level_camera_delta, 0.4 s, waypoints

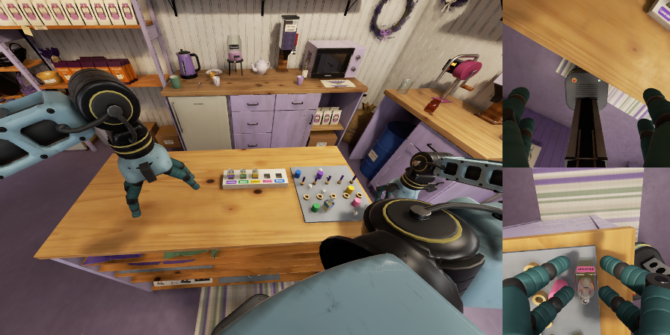R 500 549 324, 1 100 0, -3 0 -100, 29, tips 19 -24 130, 19 22 129, -19 21 130, -19 -22 130. L -200 325 226, 0 100 0, 84 0 54, 112, tips 19 66 131, 19 -66 131, -19 -66 131, -19 66 131. Head -33 47. Camera 638, 0 73 69, 100 0 0

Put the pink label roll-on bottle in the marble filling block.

R500521500499500500491t500505502i500496502m500498501r500502501 L500500500 E504501
